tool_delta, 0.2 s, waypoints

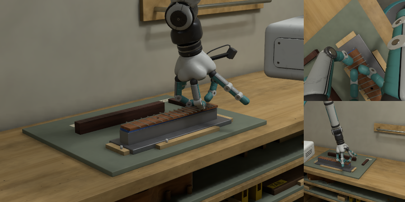R 125 348 1263, 23 95 20, -72 30 -62, 17, tips 0 -18 133, 112 -37 130, 11 12 130, -10 12 130, -113 -37 129. Base. Camera 415, -1 26 97, 100 2 0

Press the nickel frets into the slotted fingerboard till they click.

R502500508501501500503t500500500i501500499m499504503r499503503l500500500
